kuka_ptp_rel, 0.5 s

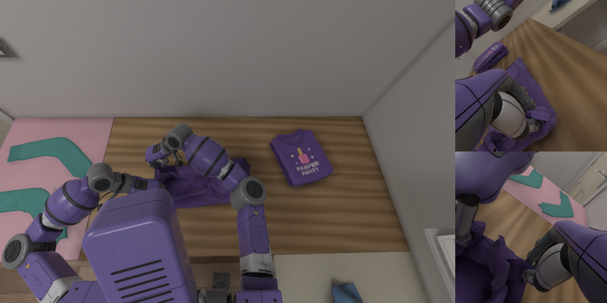R joints 116 4 -68 65 93 -73 -34, 562 136 75, 0 0 -100, -1 100 0, 2, tips 17 41 122, 21 58 125, 4 58 125, -13 53 121. L joints 94 60 -49 119 107 -75 -36, 429 135 75, 0 -7 -100, -2 100 -7, 2, tips 16 -41 122, 21 -59 125, 4 -57 124, -13 -54 122. Torso joints 282. Base. Camera 199 -102 903, 46 -3 -89, -1 -100 3

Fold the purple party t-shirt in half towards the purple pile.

R: PTP_REL {A1 1.08, A2 1.43, A3 0.75, A4 1.27, A5 0.50, A6 -1.64, A7 0.36}
R: GRIP(0.0)
R: SET_middle({middle_x 0.1, middle_y -0.9, middle_z 0.0})
L: PTP_REL {A1 2.83, A2 -2.51, A3 -0.31, A4 0.34, A5 -1.16, A6 -1.46, A7 4.32}
L: GRIP(0.0)
L: SET_thumb({thumb_x 0.2, thumb_y -1.0, thumb_z -0.7})
L: SET_ring({ring_x 0.0, ring_y 1.0, ring_z 0.0})
